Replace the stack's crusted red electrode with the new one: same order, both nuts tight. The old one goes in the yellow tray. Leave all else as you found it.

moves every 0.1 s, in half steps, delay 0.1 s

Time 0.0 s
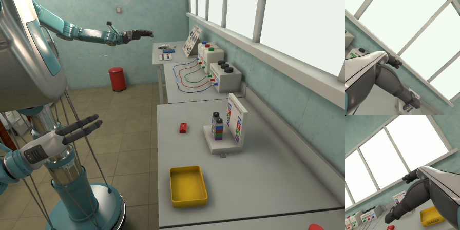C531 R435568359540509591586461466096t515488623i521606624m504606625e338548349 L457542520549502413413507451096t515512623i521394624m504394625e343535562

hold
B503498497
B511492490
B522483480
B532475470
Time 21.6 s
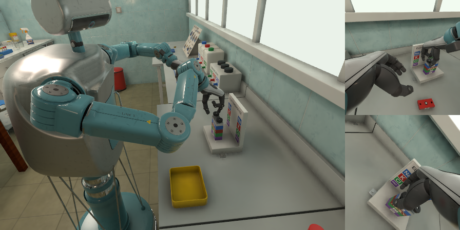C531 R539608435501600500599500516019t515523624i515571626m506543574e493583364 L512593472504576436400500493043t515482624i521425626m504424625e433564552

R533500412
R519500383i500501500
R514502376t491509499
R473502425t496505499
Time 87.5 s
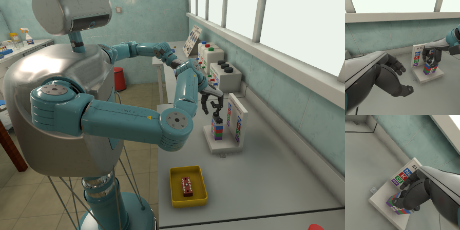C531 R535608432500600500598500518018t517525624i516572625m507543574e495578358 L512593473504576436400500493044t515483625i521425625m504424626e432564552

R507502384i499489499e482502401
R538498431t499498500e492490446
R560500480i499488499
R547500545i500497500
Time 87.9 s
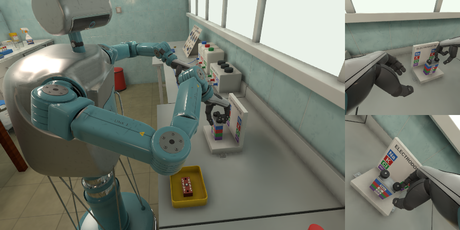C531 R539608412500600500598500517019t516524624i515572625m507543574e492579341 L512592472504576436400500493044t515483625i521425625m504424626e432564552

R519500591
R498500612i499501500
R488500617t512512501
R463502571i500501500e501496554
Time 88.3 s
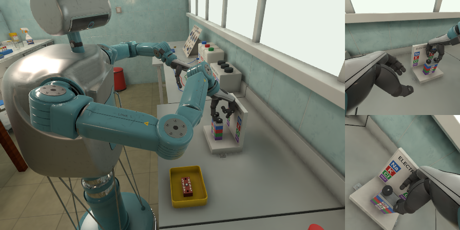C531 R544608426499600500598501517024t511517624i515570625m507543574e495577355 L511592472504577436400500493044t515483625i521425625m504424626e433564552

R441498522t510512500
R456502455
R485502411t500501500
R504500386t499499500
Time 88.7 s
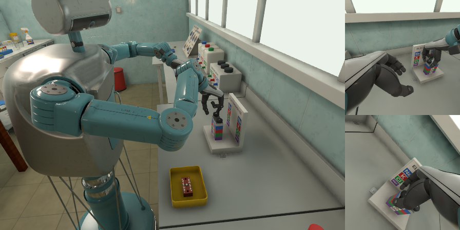C531 R536608430501600500598499518020t516525624i516577626m507543574e494579354 L512593473504576436400500493044t515483625i521425625m504424626e432564552

R508500388i499491499e483502402
R535498433e492490446
R556502478i499490499
R543500543i500497500
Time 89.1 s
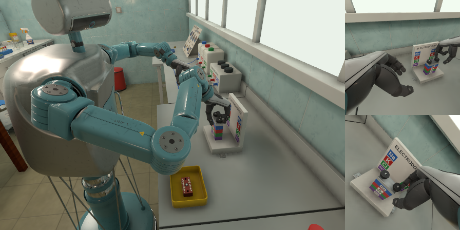C531 R539608413500600500598500517019t515524624i515572626m507543574e492579341 L512592472504576436400500493044t515483625i521425625m504424626e432564552

R516500591i501500500
R496500614i500501500
R485498622t516508501
R465500577t511510500
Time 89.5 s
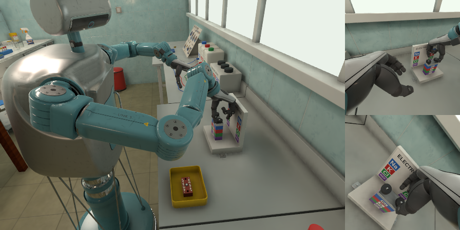C531 R544608425499600500598501518027t507515624i516570625m507543574e495578355 L512592471504577436400500493044t515483625i521425625m504424626e433564552

R449498522e500504503
R462502453t502504500
R487498410t499500500
R501500389t498499500
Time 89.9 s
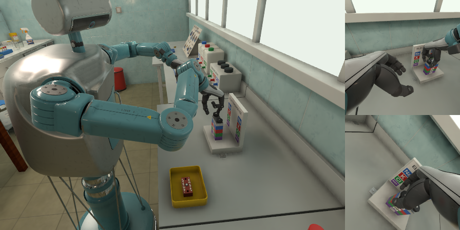C531 R536608432500600500598500517018t517524625i515571626m507543574e495578358 L512593472504576436400500493044t515483625i521425625m504424626e432564552

R508502391i500493499
R535500433i500498500
R553502477i499491499
R541498544i500498500e516482551
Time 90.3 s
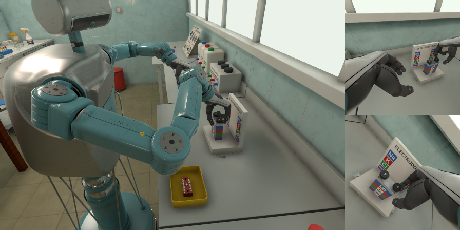C531 R541608412500600500598500517019t515523625i515571625m507543574e492579342 L512592472504577436400500493044t515483625i521425625m504424626e432564552

R515500592
R496500614
R486498621t515508501
R466500574t508508500
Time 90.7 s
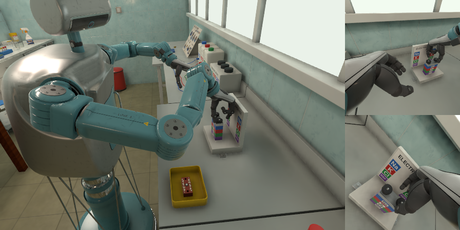C531 R544608426499600500598501518025t509516625i515570625m507543574e495577355 L512592472504577436400500493044t515483625i521425625m504424626e433564552

R445498524t511510500
R459502456t504506499e497512450
R487500410t500501500e495508411
R504500386t498499500e489506396
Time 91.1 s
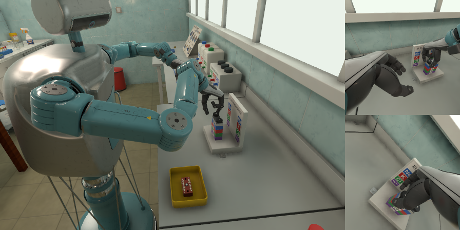C531 R536608432500600500598500517018t517524624i516571626m507543574e495579359 L512593473504576436400500493044t515483625i521425625m504424626e432564552

R509502383i499491499e482504401
R534498432i500498500
R553502480i499491499
R541500544i499498499
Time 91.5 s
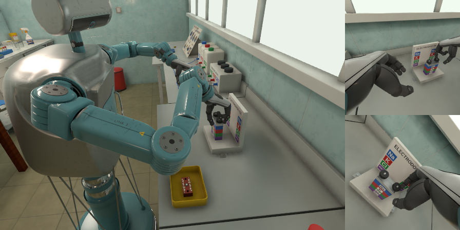C531 R539608412500600500598500517019t515523624i516572626m507543574e492579341 L512592472504577436400500493044t515483625i521425625m504424626e432564552

R515500589
R496500614t502501500i500501500
R488498622502498499500t515508501
R477500575499486498500t509509500
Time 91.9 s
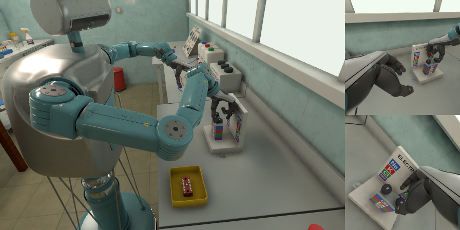C531 R544608426499600500598501518026t508516625i515570625m507543574e495578355 L512592472504577436400500493044t515483625i521425625m504424626e433564552

R465498527503470498500e500500487
R479502479502464499500
R498500461500460500500t500501500
R505502471501452502500t499499500
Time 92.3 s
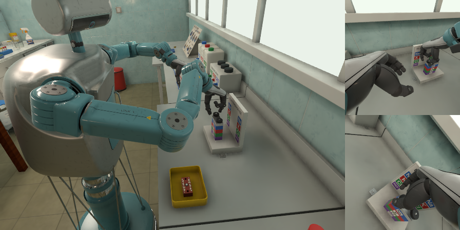C531 R539608432500600499593500537018t517524625i515570625m507543574e495578354 L512592472504577436400500493044t515483625i521425625m504424626e432564552

R503500490501448502500t498499500
R502500499500466500500
R500500500500486500500
hold
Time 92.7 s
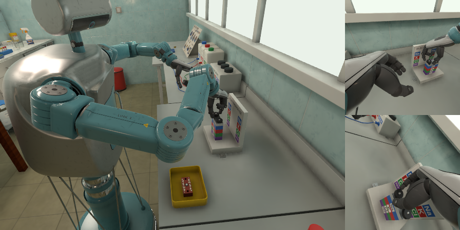C531 R540608430500600499579500561019t515523625i515570625m507543574e494578349 L512592472504577436400500493044t515483625i521425625m504424626e432564552

R500500500
hold
Rt500506500i500495500
hold
Rt500506500i500495500
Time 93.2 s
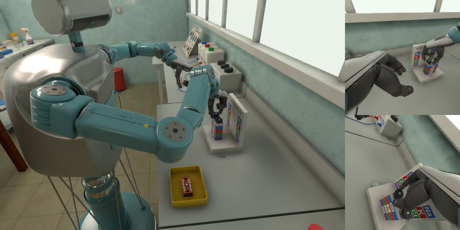C531 R540608430500600500578500562017t515524625i515570625m507543574e494578349 L512592472504577436400500493044t515483625i521425625m504424626e432564552

Rt500501500i500495500
Ri500495500
Rt501509498i501493498
Rt503526491i504478491m500500497
Rt505540481i507465481
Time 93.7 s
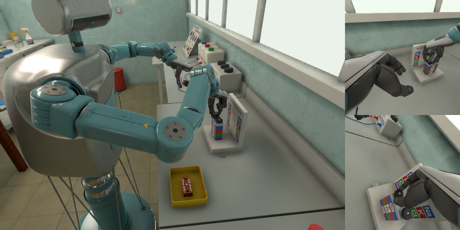C531 R540608430500600500578500562010t515528625i515564625m507543574e494578349 L512593472504577436400500493044t515483625i521425625m504424626e432564552

R500500500500510500500t506543478i508461478m500500497
R498498501500524500500m500500497
R498498501500536500500m500500497
R501500502500542500500t507542478m500500497
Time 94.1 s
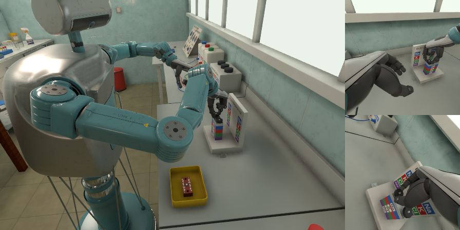C531 R540609430500600500585500553008t513530624i516563625m507543570e494578350 L512592472504577436400500493044t515483625i521425625m504424626e432564552

R500498500500542500500m500500497
R500498500499542498500
R502500499499542498500t513542478m500500497
R502498499500542500500
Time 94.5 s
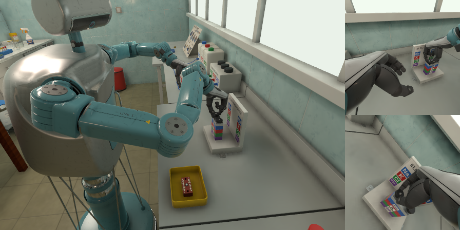C531 R539609430500600500597500525007t508531623i516562625m507544567e495579355 L512593472504577436400500493044t515483625i521425625m504424626e432564552

R500498497500542500500m500500497e503492530
R500498497500542500500
R500498497499532498500t516542478m500501498
R500498497498516501500
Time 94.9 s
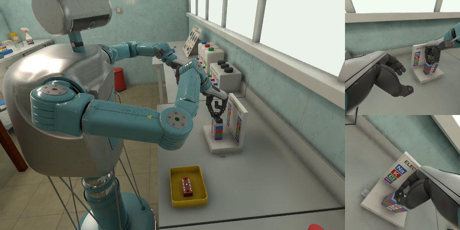C531 R540609430500600500600500496007t507531623i516562625m507544564e495578361 L512593472504577436400500493044t515483625i521425625m504424626e433564552

R500498497498506501500t518542478
R500498500
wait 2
Rt517542477i507463479
Rt510523492i503480492
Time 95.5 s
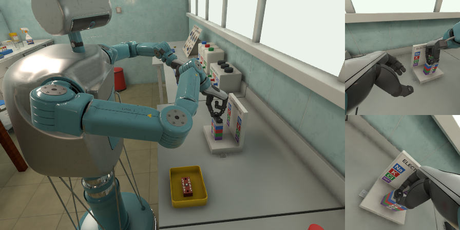C531 R540609430500600499600500492007t509531624i516562625m507545563e495578363 L512592472504577436400500493044t515483625i521425625m504424626e433564552

Rt499500500i500499500
Rt500499500i500501500
Rt500499500i499501500
Rt501499500i500501500
Rt501498500i500502500
R500500487500492500500t504493500i500508500m500499504
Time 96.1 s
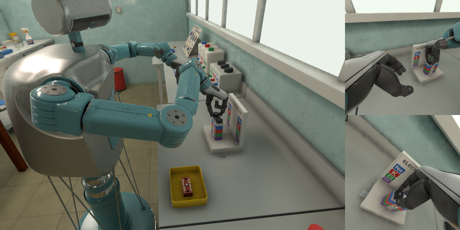C531 R540608430500600499600500492012t508528624i516564625m507545563e495578364 L512592472504577436400500493044t515483625i521425625m504424626e432564552

R502500463500476500500t506494500i499508500m500499506
R503502445500466500500t505497500i499505500m499500507
R504500439500462500500t503500500i499500500m499500506
R502500453500456500500m500500505
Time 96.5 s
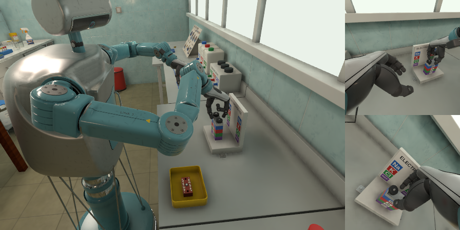C531 R540608424500600499600500506021t513522624i516572625m507544568e495579354 L512592472504576436400500493044t515483625i521425625m504424626e432564552

R502500476501446502500t501501500m500500502
R501500494500438503500m500500502
R502500499500436500500e495490466
R501500502500450500500
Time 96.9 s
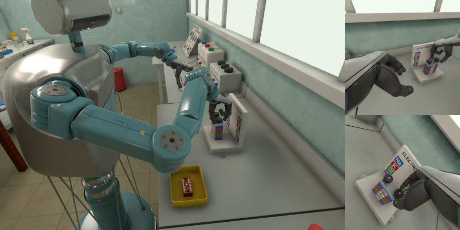C531 R540608417500600499591500542019t514523624i515571625m506543573e492579341 L512592472504576436400500493044t515483625i521425625m504424626e432564552

R500500500500474500500m500500501
hold
hold
hold
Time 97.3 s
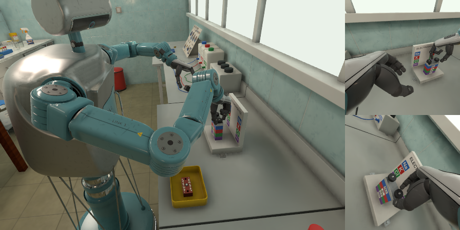C531 R540608418500600499578500562019t515523624i515571625m506543574e492578338 L512592472504577436400500493044t515483625i521425625m504424626e432564552

hold
Rt501502500i500497500
Rt501504500i500495500
Ri500495500
Rt500504500i500495500
Rt500503500i500495500
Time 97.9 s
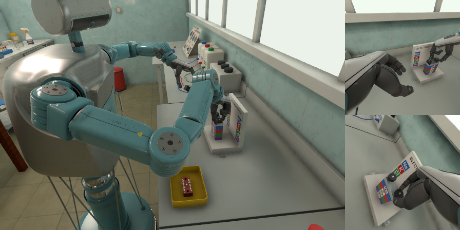C531 R540608418500600499578500562013t515526624i515566625m506543574e492578338 L512592472504577436400500493044t515483625i521425625m504424626e432564552

Rt500503500i500495500
Rt501506499i501492498
R500500500500502500500t502523492i504477490m500500497
R500500500500516500500t504537483i507464481
R500500500500532500500t505541480i508461478m500500497
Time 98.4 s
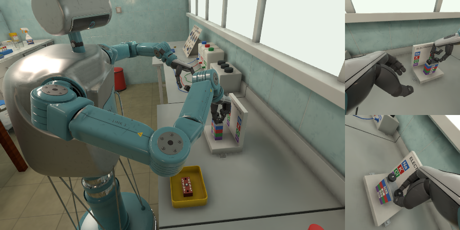C531 R541608418500600499580500561009t515529624i516563625m506543573e492578338 L512593472504577436400500493044t515483625i521425625m504424626e432564552

R500500500500540500500t506541479m500500497
R500500500500542500500t506538482i507463480m500500497
R500498500500542500500t508532486i506469485m500500497
R502498499500542500500t510535484i506466483m500500497
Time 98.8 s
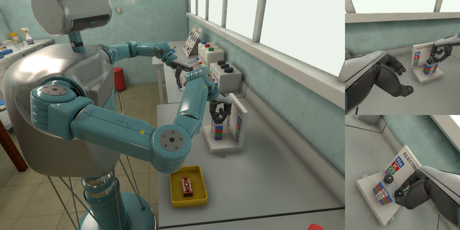C531 R540608418500600500593500536008t510530623i516562625m506543569e493579342 L512592472504577436400500493044t515483625i521425625m504424626e432564552

R502500499499542498500t512539481i507463480m500500497
R500500497499542498500t512541479i507461478m500500497
R500500497500542500500t513541479m500500497
R500500497500538500500i507462478e505494529
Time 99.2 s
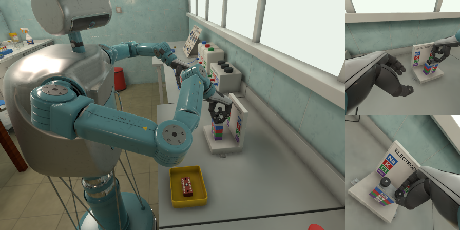C531 R540608418500600500600500507008t509530623i517562625m506544565e494579348 L512593472504577436400500493044t515483625i521425625m504424626e432564552

R500498497500524500500m500501498
hold
Rt516541478m500501499
hold
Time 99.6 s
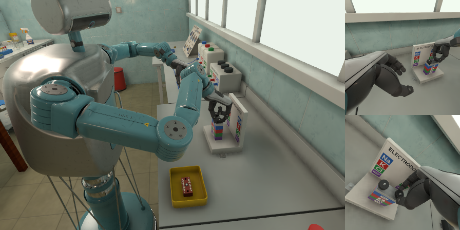C531 R541608418500600500600500493008t509530623i517561625m506544563e494579352 L512593472504577436400500493044t515483625i521425625m504424626e432564552

hold
R500500497498502501500t508523493i502479492
Rt499500500i500499500
Rt499499500i500501500
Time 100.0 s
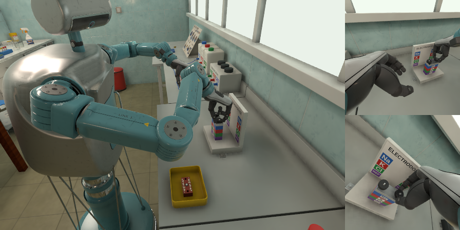C531 R541608418500600500600500492009t510529624i516562625m506545563e494579352 L512593472504576436400500493044t515483625i521425625m504424626e432564552

R499500498t500499500i501501500
Rt500499499i500502499
R498498501t500498500
R498490501t503491500i500509500m500499504
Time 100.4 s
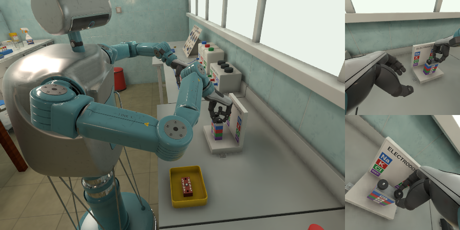C531 R541608417500600499600500491013t509527624i517565625m506545563e494579352 L512593472504577436400500493044t515483625i521425625m504424626e432564552

R498480501502498499500t504492501i499510501m500499506
R495468496t504495501i499507501m500500507
R488458487507498500500t503499500i499502500m500500506
R471456469516496501500m500500505
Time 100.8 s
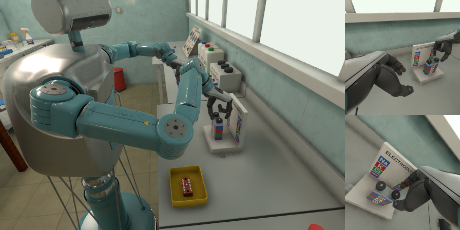C531 R540603417500600501600500492025t513519624i516574626m506544569e495577352 L512593472504577436400500493044t515483625i521425625m504424626e432564552

R455462454524496502500m500500504
R443470438530494500500t501500500
R438478429536492501500e451526386
R447484420537492502500
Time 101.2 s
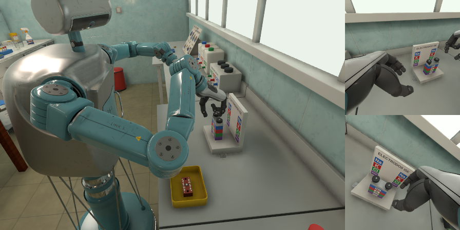C531 R528595406500597522600501497024t515520624i516573625m506544574e488581331 L512593472504576436400500493044t515483625i521425625m504424626e432564552

R458488411537492502500
R472494403537492502500
R479498400537492502500
R483500402536492501500
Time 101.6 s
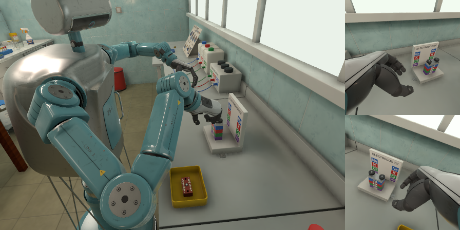C531 R522593390498590544600502502024t515520624i516573625m506544574e474584311 L512592472504576436400500493044t515483625i521425625m504424626e432564552

R484500409533494500500
R490498430524496499500
R495498454517498499500
R499500478
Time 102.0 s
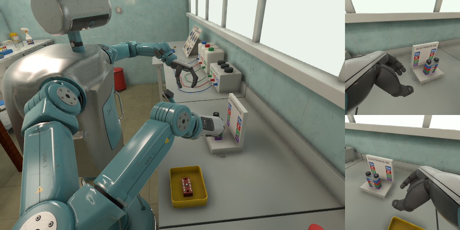C531 R519593373496579562600500507024t515520624i516573625m506544574e449577292 L512592472504576436400500493044t515483625i521425625m504424626e432564552

R500500493503500500500
hold
hold
hold
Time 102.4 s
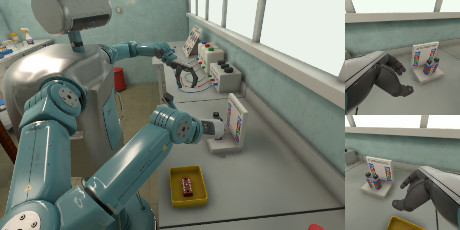C531 R519592372496577564600500507024t515520624i516573625m506544574e445574290 L512593472504577436400500493044t515483625i521425625m504424626e432564552

hold
hold
hold
hold
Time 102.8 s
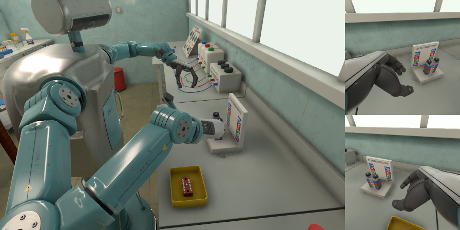C531 R519592372496577564600500507024t515520624i516573625m506544574e445574290 L512592472504577436400500493044t515483625i521425625m504424626e432564552

hold
hold
hold
hold
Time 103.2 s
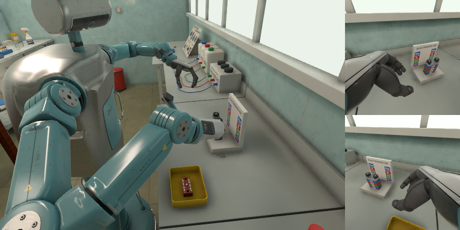C531 R519592372496577564600500507024t515520624i516573625m506544574e445574290 L512592472504577436400500493044t515483625i521425625m504424626e432564552

done
